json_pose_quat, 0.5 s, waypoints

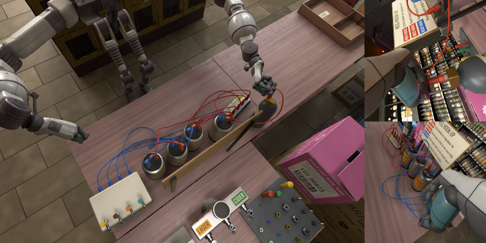R 736 -554 328, 0 0 -100, 74 68 0, 11, tips 24 36 133, 26 80 135, 9 55 93. L 1063 340 329, 95 30 -11, -31 94 -16, 0, tips 23 -49 134, 28 -65 136, 9 -56 78. Base. Camera 1219 -384 1184, -31 27 -91, 58 81 4
{"right": {"position": [0.736, -0.554, 0.328], "rotation": [0.001, 0.403, 0.915, -0.001], "gripper": 0.011, "thumb": [0.024, 0.036, 0.133], "index": [0.026, 0.080, 0.135], "middle": [0.009, 0.055, 0.093]}, "left": {"position": [1.063, 0.340, 0.329], "rotation": [0.664, -0.173, 0.725, 0.046], "gripper": 0.000, "thumb": [0.023, -0.049, 0.134], "index": [0.028, -0.065, 0.136], "middle": [0.009, -0.056, 0.078]}, "base": [0.000, 0.000, 0.000]}

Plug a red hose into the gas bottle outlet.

{"right": {"position": [0.738, -0.554, 0.328], "rotation": [0.000, 0.403, 0.915, -0.002], "index": [0.026, 0.080, 0.136]}, "left": {"position": [1.064, 0.339, 0.324], "rotation": [0.664, -0.171, 0.726, 0.047], "gripper": 0.001, "thumb": [0.027, -0.067, 0.122], "index": [0.032, -0.046, 0.123], "middle": [0.009, -0.055, 0.078]}}
